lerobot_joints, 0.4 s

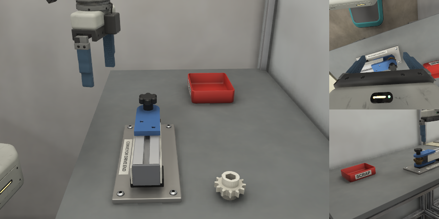R joints -35 -1 118 0 62 35, 369 219 175, 0 0 -100, 0 100 0, 110. Torso joints 386. Camera 627 -390 397, -18 88 -43, 98 20 -1
{"j1.pos": -35.3, "j2.pos": -0.6, "j3.pos": 118.3, "j4.pos": 0.0, "j5.pos": 62.3, "j6.pos": 35.3, "grip.pos": 100, "t1.pos": 386.2}

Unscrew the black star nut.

{"j1.pos": -34.6, "j2.pos": 1.9, "j3.pos": 115.9, "j4.pos": 0.0, "j5.pos": 62.2, "j6.pos": 47.0, "grip.pos": 64, "t1.pos": 386.2}
